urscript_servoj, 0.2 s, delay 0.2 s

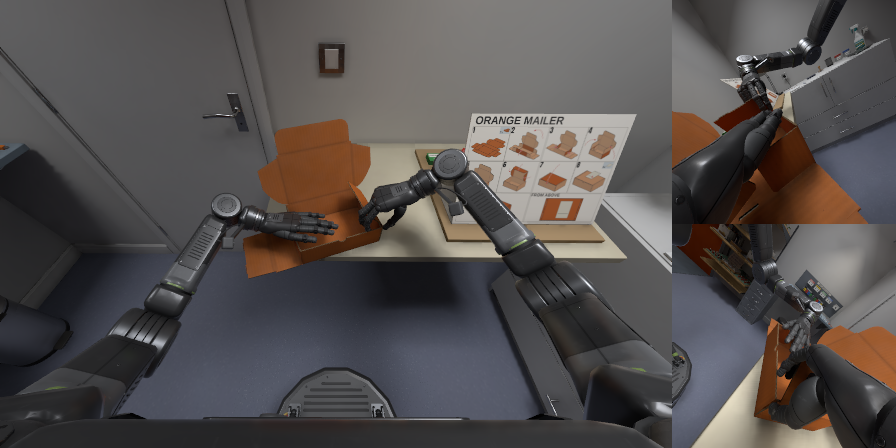R joints 48 31 -39 81 96 -83 -66, 474 -108 957, -1 25 -97, -12 96 24, 41, tips 15 19 125, 24 73 126, 7 77 125, -10 40 65, -21 39 59. L joints 31 24 -24 78 95 -81 -65, 443 86 897, -13 -47 -87, -10 88 -46, 29, tips 51 -105 75, 27 -144 97, 4 -154 102, -17 -140 103, -41 -123 85. Torso joints 357. Base. Camera 70 0 1445, 64 0 -77, 0 -100 0
servoj([0.8401, 0.5382, -0.6869, 1.4079, 1.6795, -1.4463, -1.1568]) # right
rq_move(147) # right
set_thumb([0.015, 0.019, 0.125]) # right
set_index([0.024, 0.073, 0.126]) # right
set_middle([0.007, 0.077, 0.125]) # right
set_ring([-0.010, 0.040, 0.065]) # right
set_little([-0.021, 0.039, 0.059]) # right
servoj([0.5362, 0.4131, -0.4185, 1.3665, 1.6606, -1.4170, -1.1430]) # left
rq_move(179) # left
set_thumb([0.051, -0.105, 0.075]) # left
set_index([0.027, -0.144, 0.097]) # left
set_middle([0.004, -0.154, 0.102]) # left
set_ring([-0.017, -0.140, 0.103]) # left
set_little([-0.041, -0.123, 0.085]) # left
set_torso([0.357])
set_base([0.000, 0.000, 0.0000])

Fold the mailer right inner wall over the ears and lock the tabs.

servoj([0.8685, 0.5221, -0.7488, 1.3950, 1.5989, -1.4613, -1.1136]) # right
rq_move(196) # right
set_thumb([0.016, 0.028, 0.123]) # right
set_index([0.023, 0.068, 0.125]) # right
set_middle([0.006, 0.073, 0.124]) # right
set_ring([-0.010, 0.041, 0.062]) # right
set_little([-0.021, 0.040, 0.056]) # right
servoj([0.5396, 0.4125, -0.4178, 1.3629, 1.6630, -1.4201, -1.1418]) # left
rq_move(176) # left
set_thumb([0.056, -0.104, 0.074]) # left
set_index([0.027, -0.143, 0.097]) # left
set_middle([0.004, -0.153, 0.102]) # left
set_ring([-0.018, -0.145, 0.097]) # left
set_little([-0.040, -0.123, 0.085]) # left
set_base([0.000, 0.000, 0.0001])
